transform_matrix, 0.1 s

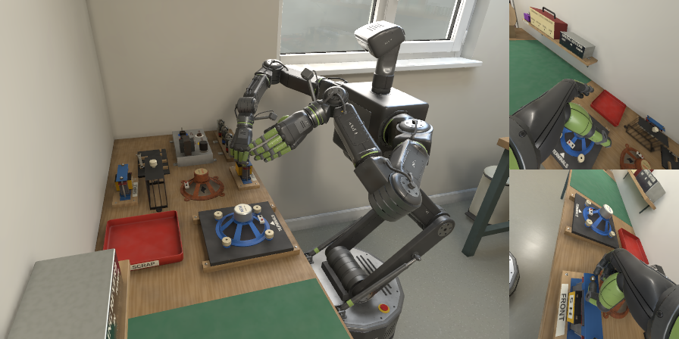R 464 -115 88, 1 0 -100, 42 91 0, 7, tips 18 31 106, 18 63 108, 7 44 74, -10 40 66, -22 39 59. L 499 173 322, 66 -51 -56, -61 -79 1, 96, tips 15 12 123, 21 -106 124, 4 -106 125, -13 -107 122, -28 -104 102. Base. Camera 751 971 698, -25 -84 -49, -96 28 2
right matrix: -0.909 0.417 0.010 0.464 0.417 0.909 0.000 -0.115 -0.010 0.004 -1.000 0.088; gripper: 0.007; thumb: 0.018 0.031 0.106; index: 0.018 0.063 0.108; middle: 0.007 0.044 0.074; ring: -0.010 0.040 0.066; little: -0.022 0.039 0.059
left matrix: 0.447 -0.607 0.657 0.499 -0.333 -0.795 -0.507 0.173 0.830 0.007 -0.557 0.322; gripper: 0.096; thumb: 0.015 0.012 0.123; index: 0.021 -0.106 0.124; middle: 0.004 -0.106 0.125; ring: -0.013 -0.107 0.122; little: -0.028 -0.104 0.102
base: 0.000 0.000 0.000

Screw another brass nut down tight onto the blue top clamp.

right matrix: -0.995 0.098 -0.005 0.463 0.098 0.995 -0.007 -0.113 0.004 -0.007 -1.000 0.086; gripper: 0.001; thumb: 0.018 0.036 0.106; index: 0.019 0.058 0.108; middle: 0.006 0.043 0.074
left matrix: 0.447 -0.607 0.657 0.499 -0.334 -0.795 -0.507 0.173 0.830 0.007 -0.558 0.322
